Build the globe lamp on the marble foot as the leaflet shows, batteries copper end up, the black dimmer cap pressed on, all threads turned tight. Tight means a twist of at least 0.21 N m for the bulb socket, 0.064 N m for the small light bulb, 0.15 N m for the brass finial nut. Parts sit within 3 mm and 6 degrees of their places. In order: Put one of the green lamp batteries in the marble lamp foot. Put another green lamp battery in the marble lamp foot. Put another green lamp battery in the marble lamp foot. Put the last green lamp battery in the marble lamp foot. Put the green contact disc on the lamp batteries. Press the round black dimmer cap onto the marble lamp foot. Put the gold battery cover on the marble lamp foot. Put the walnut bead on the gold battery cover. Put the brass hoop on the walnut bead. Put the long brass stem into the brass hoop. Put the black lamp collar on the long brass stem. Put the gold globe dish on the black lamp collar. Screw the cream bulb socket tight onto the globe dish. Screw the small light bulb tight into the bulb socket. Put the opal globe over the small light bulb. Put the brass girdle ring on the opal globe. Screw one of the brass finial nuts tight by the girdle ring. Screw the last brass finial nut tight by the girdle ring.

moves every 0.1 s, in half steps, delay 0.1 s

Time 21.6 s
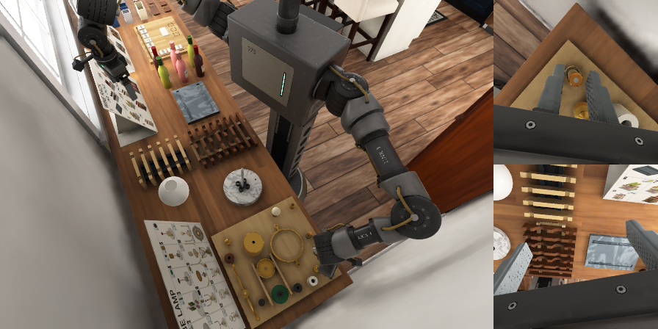C560 R394667421500600500428500569110e403588482 L581759284531593479446500416026e603652301

L500500502500500500474
hold
L500502500
hold
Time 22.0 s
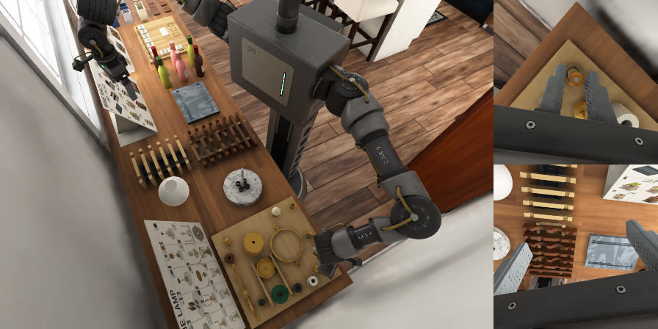C560 R394667421500600500428500569110e403588482 L581759284531593479446500416016e603652301

L500500500
hold
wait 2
L500488500
L500472500
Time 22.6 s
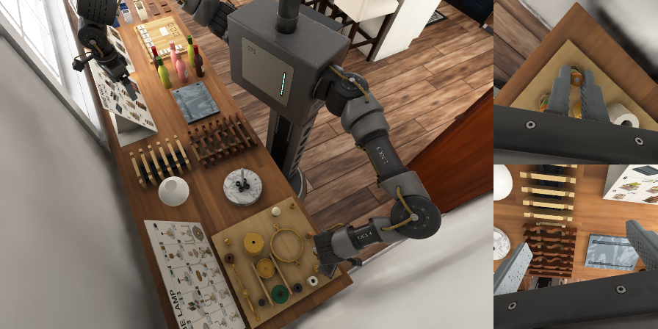C560 R394667421500600500428500569110e403588482 L581759284531593479446500416013e603652301

L500448500
L497430503
L472426511
L443436520e456462482
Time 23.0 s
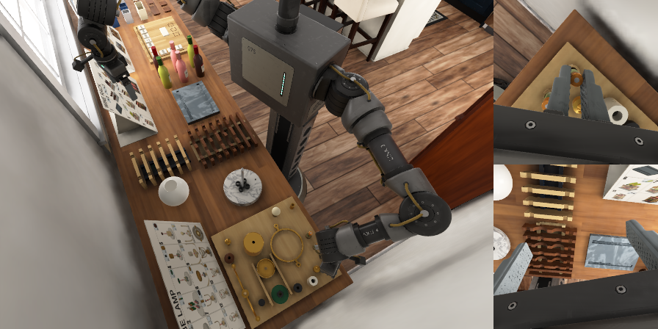C560 R394667421500600500428500569110e403588482 L581750284531593479445500416013e606648302

Re500502500 L413454531e411460472
Re500502498 L394470536e380458472
L386480540e367468477
L386480540e365464488
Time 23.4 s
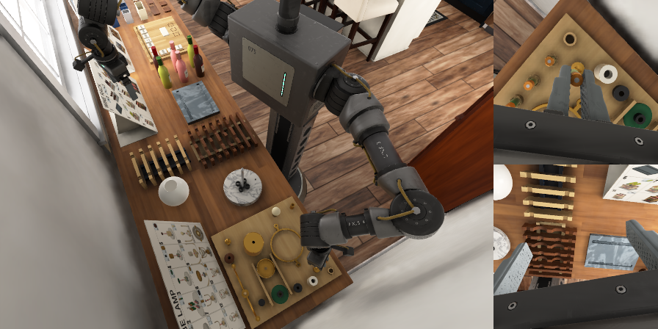C560 R394667422500600500428500569110e403588482 L566740290531593479445499416013e592641298

L389480543e370468497
L390480545e366464508
L388484548e368468516
L393488551e378482523
